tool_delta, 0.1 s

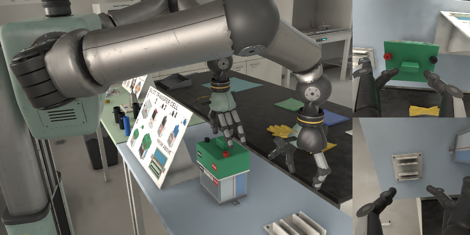R 302 456 681, 0 100 1, -40 -1 92, 65, tips 0 -42 145, 23 102 129, 0 41 146, -23 103 129. L 116 423 895, 0 100 -1, -41 1 91, 53, tips 0 36 145, 23 -90 139, 0 -35 147, -23 -88 140. Base. Camera 643, -3 37 93, 100 7 0

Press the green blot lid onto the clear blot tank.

R500500500500500500501t500499500i500500500m500500500r500500500 L495513465500500500521t500512500i500489491m500488500r500487491
